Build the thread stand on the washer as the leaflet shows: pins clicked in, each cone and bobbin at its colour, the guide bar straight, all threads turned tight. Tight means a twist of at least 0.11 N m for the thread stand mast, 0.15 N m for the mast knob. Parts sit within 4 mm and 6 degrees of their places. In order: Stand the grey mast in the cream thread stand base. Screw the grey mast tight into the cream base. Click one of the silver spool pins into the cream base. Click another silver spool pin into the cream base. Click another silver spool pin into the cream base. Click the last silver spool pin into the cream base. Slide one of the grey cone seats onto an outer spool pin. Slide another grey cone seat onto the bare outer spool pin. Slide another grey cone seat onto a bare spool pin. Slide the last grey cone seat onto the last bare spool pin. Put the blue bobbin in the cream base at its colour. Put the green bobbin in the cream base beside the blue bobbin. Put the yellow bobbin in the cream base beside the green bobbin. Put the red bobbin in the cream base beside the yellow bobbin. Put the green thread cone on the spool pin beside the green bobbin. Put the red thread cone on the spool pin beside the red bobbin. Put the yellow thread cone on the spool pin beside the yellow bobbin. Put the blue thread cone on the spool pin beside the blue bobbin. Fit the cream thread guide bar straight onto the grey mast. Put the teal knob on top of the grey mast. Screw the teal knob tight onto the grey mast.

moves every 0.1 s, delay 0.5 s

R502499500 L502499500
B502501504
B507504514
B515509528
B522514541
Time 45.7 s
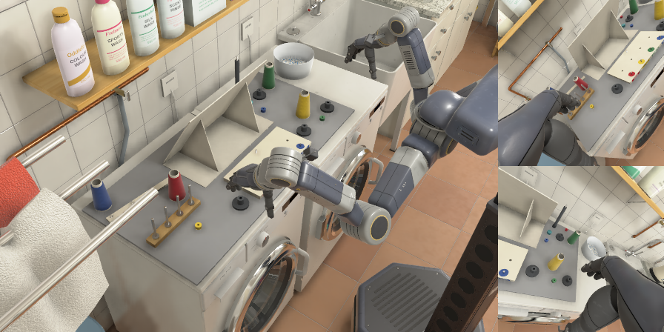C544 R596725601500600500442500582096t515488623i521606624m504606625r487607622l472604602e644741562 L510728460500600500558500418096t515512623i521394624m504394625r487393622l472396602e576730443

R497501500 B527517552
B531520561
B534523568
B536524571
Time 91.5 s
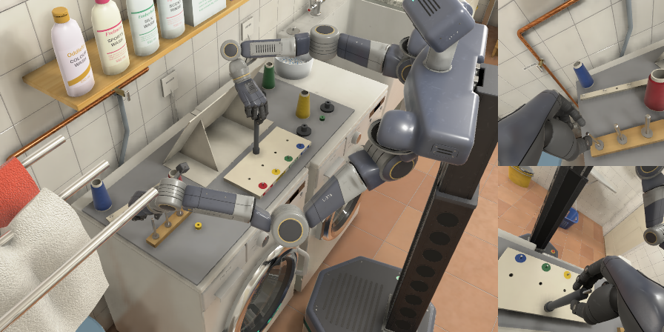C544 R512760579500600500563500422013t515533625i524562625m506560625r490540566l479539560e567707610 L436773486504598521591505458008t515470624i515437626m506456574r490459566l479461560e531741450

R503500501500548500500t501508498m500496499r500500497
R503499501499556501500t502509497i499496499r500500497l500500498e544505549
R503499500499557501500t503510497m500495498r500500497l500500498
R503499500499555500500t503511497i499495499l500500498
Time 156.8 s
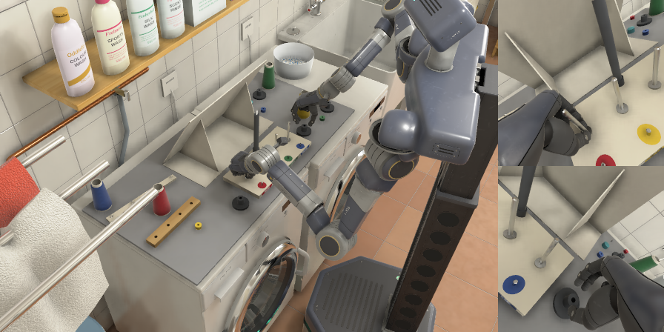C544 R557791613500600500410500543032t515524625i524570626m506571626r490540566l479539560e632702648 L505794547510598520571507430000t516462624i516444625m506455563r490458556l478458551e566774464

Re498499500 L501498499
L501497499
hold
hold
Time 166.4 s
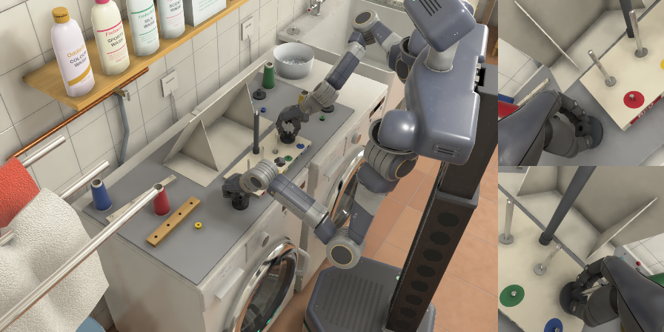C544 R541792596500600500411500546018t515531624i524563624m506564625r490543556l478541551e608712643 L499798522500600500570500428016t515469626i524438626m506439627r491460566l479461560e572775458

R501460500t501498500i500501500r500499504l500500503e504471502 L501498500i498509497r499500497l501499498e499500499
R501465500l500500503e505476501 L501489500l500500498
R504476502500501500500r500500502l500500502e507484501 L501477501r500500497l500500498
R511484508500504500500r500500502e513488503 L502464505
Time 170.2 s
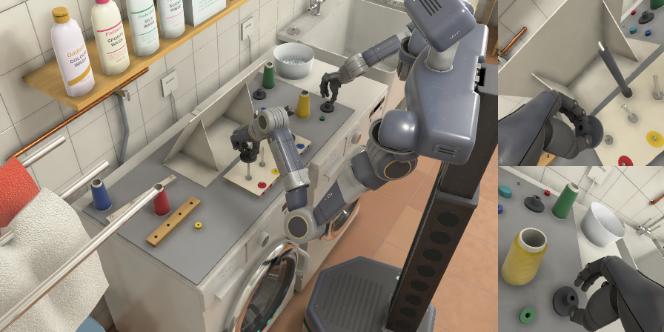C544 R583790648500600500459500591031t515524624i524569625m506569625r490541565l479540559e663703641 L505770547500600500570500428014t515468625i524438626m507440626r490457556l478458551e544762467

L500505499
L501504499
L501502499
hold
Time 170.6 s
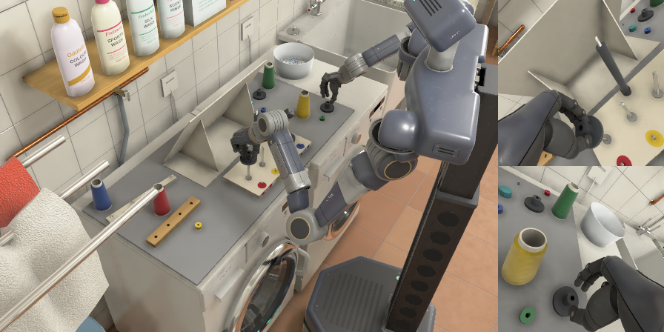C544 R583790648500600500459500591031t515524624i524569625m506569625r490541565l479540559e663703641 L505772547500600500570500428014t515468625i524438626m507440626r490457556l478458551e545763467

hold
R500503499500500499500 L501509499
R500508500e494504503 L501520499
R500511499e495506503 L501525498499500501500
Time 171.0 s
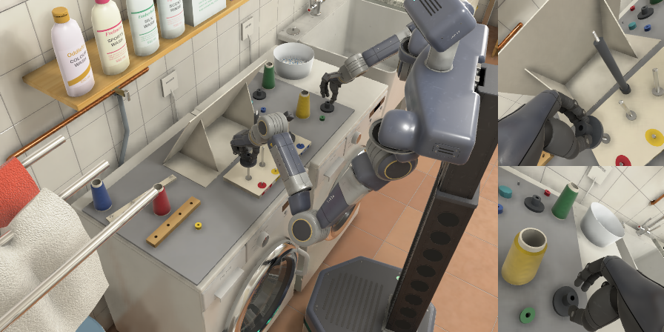C544 R583790648500600500459500591031t515524624i524569625m506569625r490541565l479540559e663703641 L505774547500600500570500428014t515468625i524438626m507440626r490457556l478458551e547764466

R501512499 L501526498
R501511499 L501524498
R501509499 L501519498
R500505498 L501513499
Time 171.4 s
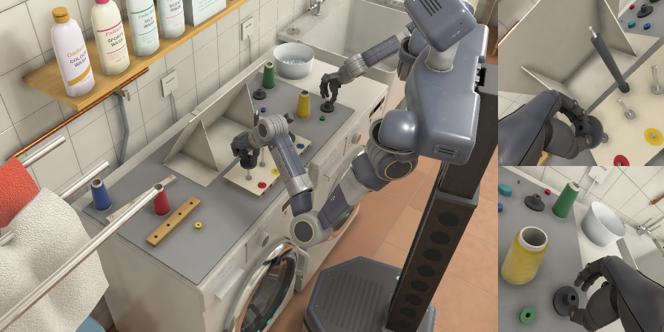C544 R583791648500600500459500591031t515524624i524569625m506569625r490541565l479540559e663704641 L505778547500600500570500428014t515468625i524438626m507440626r490457556l478458551e548765466

L500509499
R501499499
hold
hold
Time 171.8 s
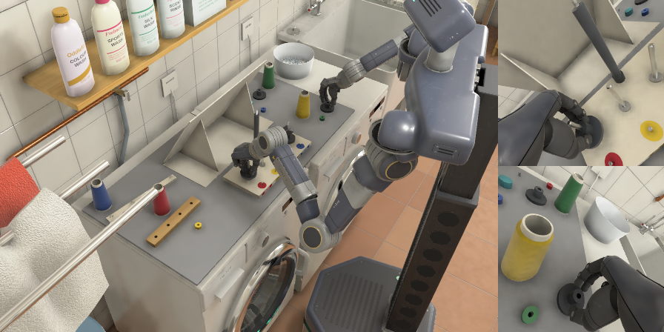C544 R583796648500600500459500591031t515524624i524569625m506569625r490541565l479540559e662707641 L505789547499600499570500428014t515468625i524438626m507440626r490457556l478458551e555770465

hold
R500500499t500507500i500492500m500492500 L501500499500502500500t501492498i499504499m499504498
R500501500t500511500i500489500m500488500 L501500499500503500500t500499500i500501500m500501500
Rt500510500i500490500m500493500 Lt500501500i500499500m500498500
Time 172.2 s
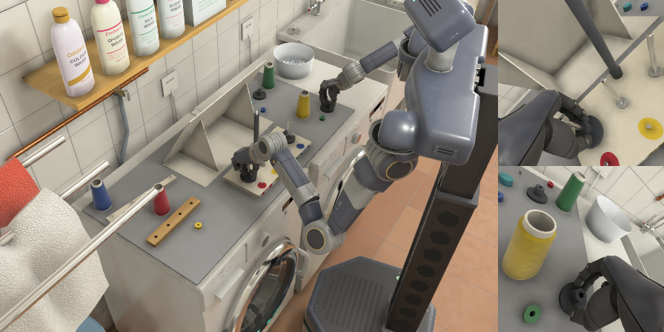C544 R583797648500600500459500591031t515524624i524569625m506569625r490541565l479540559e661709641 L505792547499600499570500428014t515468625i524438626m507440626r490457556l478458551e557771465

Rt499500500 Lt500502500i500497500m501497500
Rt500504498i499498499m500497498 Lt500503500i500496500m500496500
Rt501510497i498496498m500494497r500500498l500500498 L500498499t500507500i500493500m500492500r500501502l500501501
Rt502514496i499495498m500494497r500500497 L501488499i500495500r501504503l501503503
Ri499495498l501500497 L501477499t500503499r500501505l500501504e487490499
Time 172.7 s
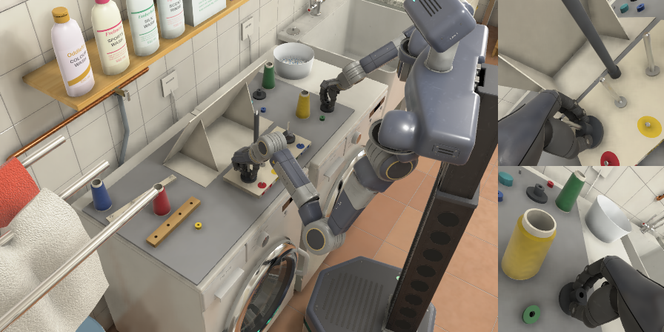C544 R583798648500600500459500591017t515530624i524562626m506561626r490541565l479540559e661709641 L505792547499600499568500427016t515469625i524437626m506439626r490457556l478458551e557771465

Rt501514496i499494498m500493498r500500497 L500465499r500501504l501501503e479485500
R500497498i499493498r500500497l501501498 L500460498r500499505e475484503
R500488497l500500498 L500467498i500501499l500500503
R499476496500499500500r500501497l500500498 L498478496r500499503l500500503
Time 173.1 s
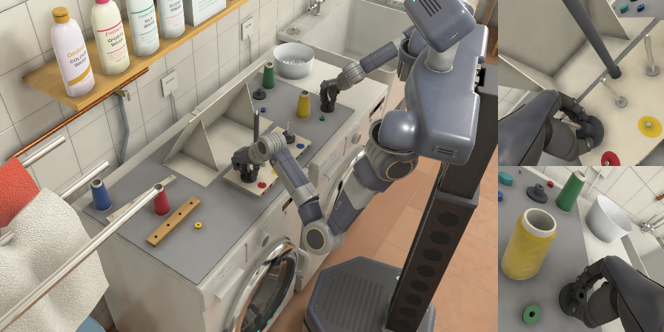C544 R583798648500600500459500591016t515530624i523561625m506560625r490541564l478540558e661709641 L505791547500600499568500427028t515475625i524431626m507432626r490458557l478459552e557771465

R495467489500497500500t501514496l500500498e497475501 L492489489m500501500r500500502
R489462479500495500500t502515496m499493497r500501497l500501498e491473503 L483498480l501500502
R482463469500492500500l500501498e484477505 L474507469501500499500r500501501
R477467462500490500500r500501498e475483507 L468513461r500501501
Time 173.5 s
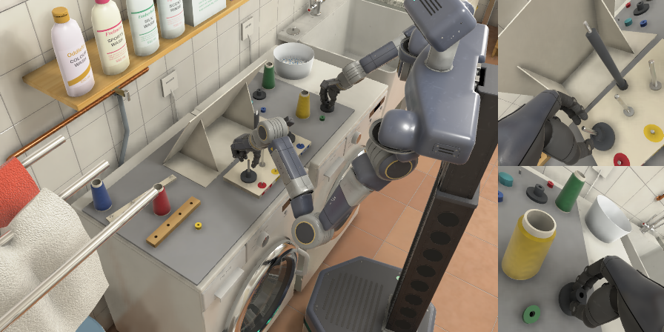C544 R583797648500600500459500591015t515530624i524561625m506560626r490541561l479540555e661709641 L505776547499600499568500427031t515476624i524430626m507430626r490459563l478461555e549766465

R473472459500490500500e466490509 L466516458
R471477458500489500500e459495509 L466517458
R469482457500489500500e452496509 L467519458
R467485457500489500500e447499507 L468521459
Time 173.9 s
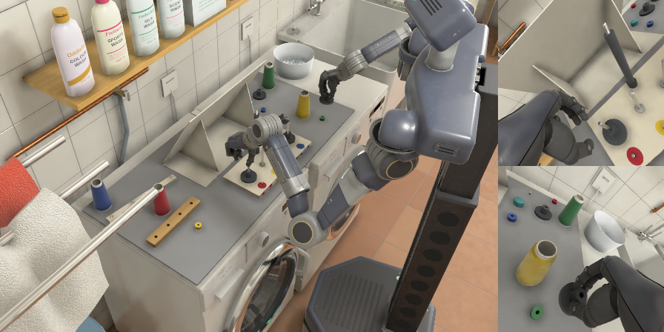C544 R579782642500600500454500589015t515531624i524561625m506560626r490542558l478541552e660699642 L499773541499600499568500426030t515476624i524431625m507430626r490459565l479461559e546763464

R465488458500489500500e443502502 L469522459501499500500
R464491458500489500500e442504497 L471522460
R464495457500489501500e442505492 L477519466500499501500
R464498457499489501500e445506487 L483514475
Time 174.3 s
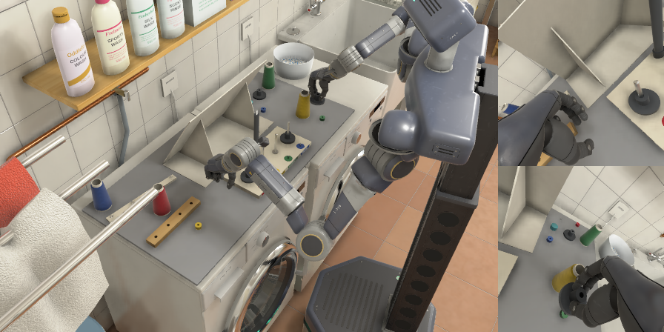C544 R567771624500600500440500580015t516531624i524561626m506560626r490542556l478541551e646694645 L484781522501600500568500426030t515476624i524431625m507430626r490460566l479461559e550764456

R464501458499489500500e448508484 L490509484500499500500
R466503460500490500500e451509480 L494504491
R472504467500492501500e462508482 L498501496
R480504475500494501500e473507485
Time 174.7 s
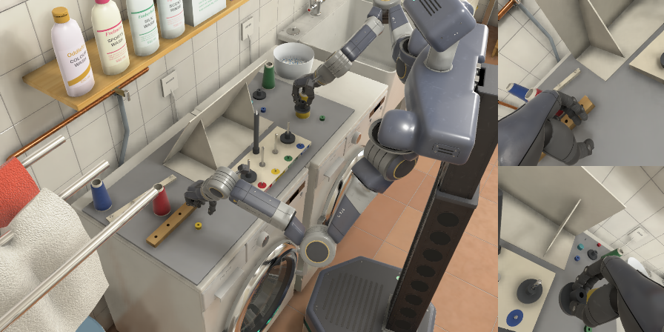C544 R551766605500600501427500569015t516531624i524561626m506560626r490542556l478541551e621694646 L471791505501600501568500427030t515476624i524431625m507430626r490460566l479461559e552763451

R488503484500496501500e484504491
R493502490500497501500
R496501494
R498500497499499500500
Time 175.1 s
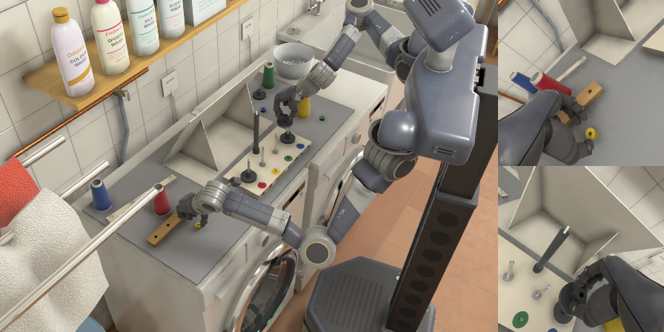C544 R535767587501600500417500556015t516531624i524561626m506560626r490542556l478541551e598697639 L466794499501600501569500428030t515476624i524431625m507430626r490460566l479461559e551762449

R499500499
L501499500
hold
hold
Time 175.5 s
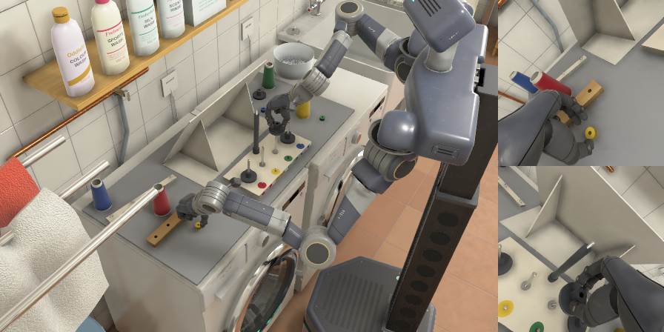C544 R529769580500600501414500551015t516531624i524561626m506560626r490542556l478541551e589699634 L466794498501600501569500428030t515476624i524431625m507430626r490460566l479461559e551763449

Rt500514495i498492497m500492496r500501499l500501499 L501499500
hold
hold
hold
hold
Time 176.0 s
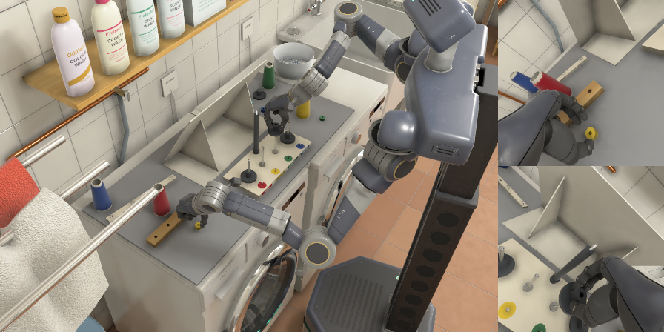C544 R528769579500600500414500551015t516531624i524561626m506560626r490542556l478541551e588700634 L466794498501600501569500428030t515476624i524431625m507430626r490460566l479461559e551763449

hold
R502499501
R502500501 L502499501
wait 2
Rt501515496i499493498m500494498
hold
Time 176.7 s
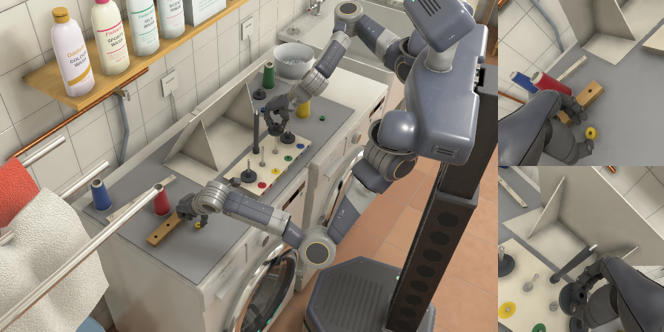C544 R528769579500600500414500551015t515530624i523560625m506560625r490543555l478542551e588700634 L466794498501600501569500428030t515476624i524431625m507430626r490460566l479461559e551763449

hold
R501501501
R501503501501501500500
R502505500m500492497
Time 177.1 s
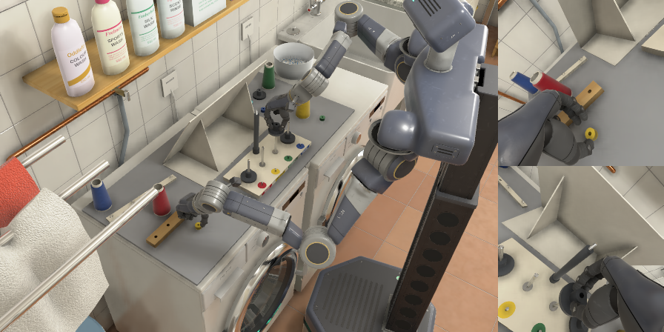C544 R529769580500600500414500551015t515530624i523560625m506560625r490543555l478542551e588700634 L466794499501600501569500428030t515476624i524431625m507430626r490460566l479461559e551763449

R501505499
R501505500
R501505500
R502505500
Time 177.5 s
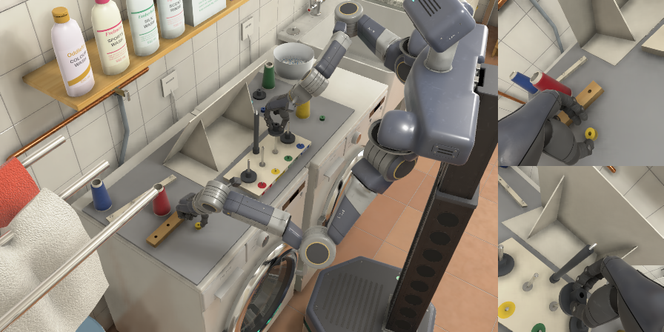C544 R528769580500600500414500551015t515531624i524561625m506560626r490543555l478542551e589700634 L466794499501600501569500428030t515476624i524431625m507430626r490460566l479461559e551763449

R502505500
R501505500
R501504501
hold
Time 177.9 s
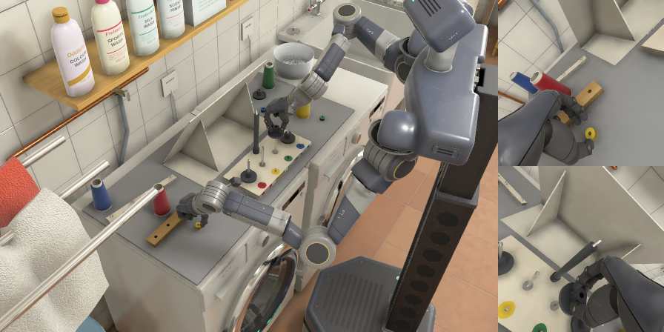C544 R528772580500600501414500552015t515531624i524560625m506560626r490543555l478542551e588701633 L466794499501600501569500428030t515476624i524431625m507430626r490460566l479461559e551763449

R501500500
hold
hold
R501509500e499503499 Le499499501
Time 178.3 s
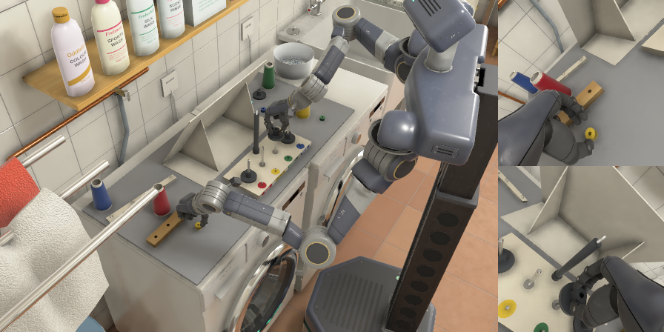C544 R529774580500600501414500552015t515531624i524560625m506560626r490543555l478542551e587703633 L466794499501600501569500428030t515476624i524431625m507430626r490460566l479461559e551763449

R501520500e498509499 Le499499501
R501525500e498515499
R501526500499499501500e498515497
R501523500
R501519500
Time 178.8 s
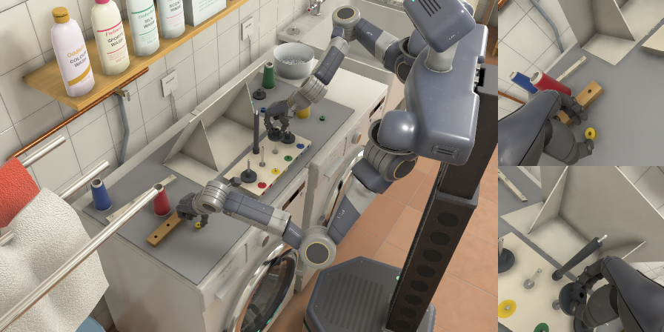C544 R528775580500600501414500552015t515531624i524560625m506560626r490543555l478542551e587704633 L466794499501600501569500428030t515476624i524431625m507430626r490460566l479461559e551763449

R501514500500500500500t502515496
R501509500
hold
hold
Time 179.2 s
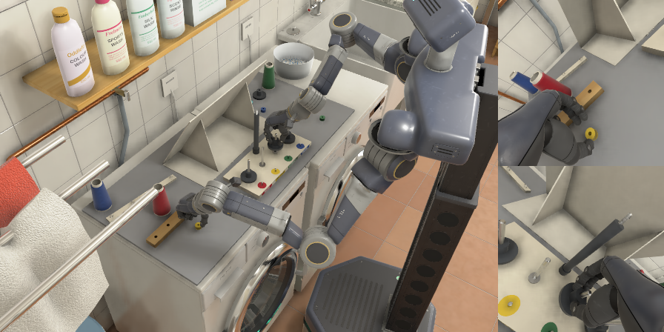C544 R528787580500600500414500551015t515530624i524560625m506560626r490543555l478542551e586709632 L466794499501600501569500428030t515476624i524431625m507430626r490460566l479461559e551762450

hold
R501500500500502500500t501511497i499495498m500494497
R501500500500503500500t500504499i500498499m500498499
Rt500499500i500501500m500501500
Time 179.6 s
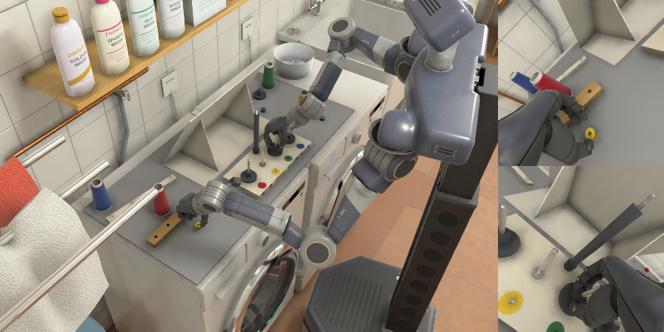C544 R528792580500600500414500551015t515530624i524560625m506560626r490543555l478542551e586713632 L466794499501600501569500428030t515476624i524431625m507430626r490460566l479461559e551762450

Rt500498500i500502500m500502500
Rt500497500i500503500m500503500
R501498500t500496500i500504500m500504500
R501488500t500495500i500507500m500508500r500498504l501498504
R501476501t500497500r500499503l500499503e501486502
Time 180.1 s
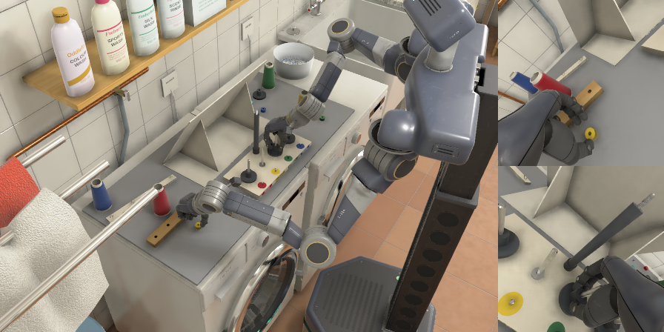C544 R528792580500600500415500553016t515530624i524561625m506560626r490543555l478542551e586714631 L466794499501600501569500428030t515476624i524431625m507430626r490460566l479461559e551762450

R502465501t500499500m500504500r500498506l501498506e502478503
R502459500l500499503e503476504
R501467501l500500503e504480503
R501479505r500500502l500500502
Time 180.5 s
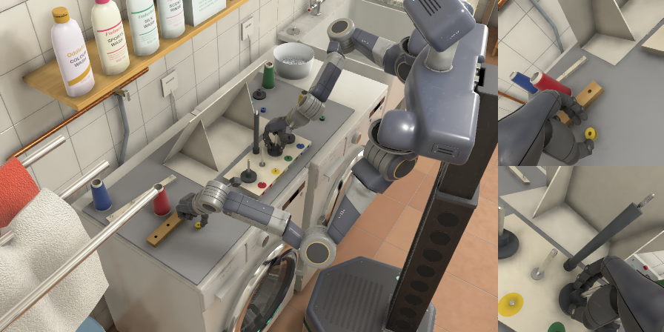C544 R528791580500600500415500553024t515525624i524565625m506565626r490543556l478542551e586714631 L466794499501600501569500428030t515476624i524431625m507430626r490460566l479461559e551762450

R501489517500499500500r500500502
R501497529500498500500r500500502
R501503542500497500500r500500502l501500501e534495519
R502506553500497500500r500500502e542495520
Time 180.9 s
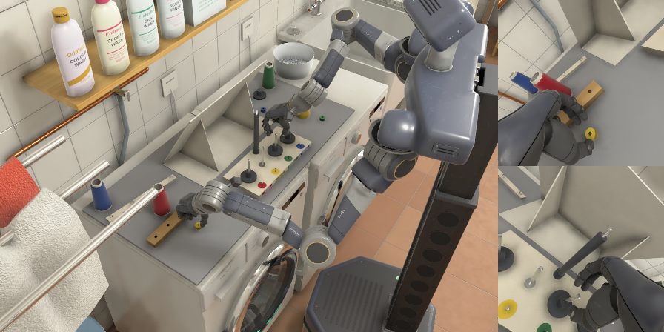C544 R529776580500600500415500553031t515524624i524570625m506570626r490540562l478539556e587705633 L466794499501600501569500428030t515476624i524431625m507430626r490460566l479461559e551762450

R502508557500497500500l500500501e542497517
R502510557500497501500e539498513
R502511556500497501500e534500509
R502512555500497500500e528501506
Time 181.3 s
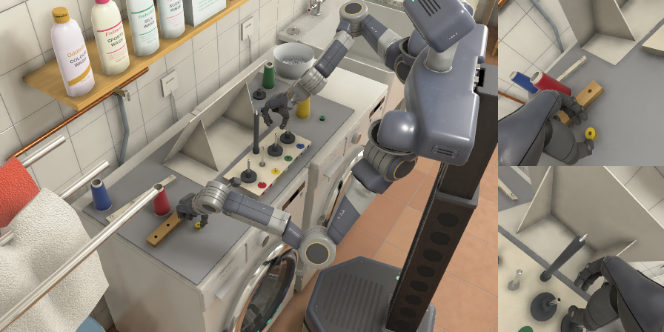C544 R528773589500600500414500551031t515524624i524570625m506570626r490540564l478539558e594701637 L466794499501600501569500428030t515476624i524431625m507430626r490460566l479461559e551763450

R500512555500497500500e521501504
R498512555e512500502
R496514555500499500500 L501500500
R492513555501498501500
